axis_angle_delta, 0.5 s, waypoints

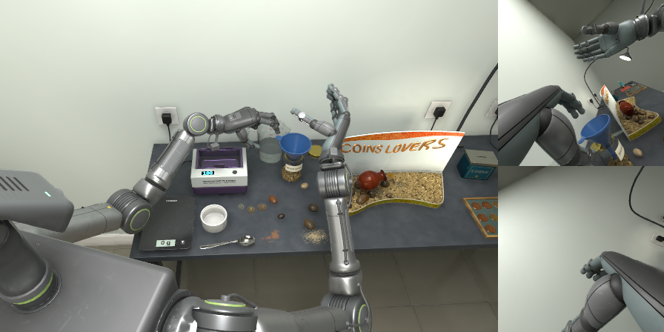R 756 -327 429, 60 76 26, 72 -65 23, 112, tips 18 -9 148, 25 121 149, 5 121 149, -15 121 144, -34 120 124. L 803 -185 223, 31 -58 -75, -42 62 -66, 71, tips 18 -10 148, 28 -98 149, 8 -99 149, -11 -47 78, -25 -47 70. Camera -82 -354 998, 68 17 -71, 26 -97 1

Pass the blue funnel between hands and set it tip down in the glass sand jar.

right position: 0.0 0.0 0.0; rotation: 0.26 0.48 -0.84 0.1; gripper: 11.3; thumb: 0.0 0.0 0.0; index: 0.0 0.0 0.0; middle: 0.0 0.0 0.0; ring: 0.0 0.0 0.0; little: 0.0 0.0 0.0
left position: -1.5 1.9 1.8; rotation: 0.12 0.67 -0.73 0.4; gripper: 7.0; thumb: 0.0 -0.1 0.0; index: 0.0 -0.1 0.0; middle: 0.0 -0.1 0.0; ring: 0.0 0.0 0.0; little: 0.0 0.0 0.0
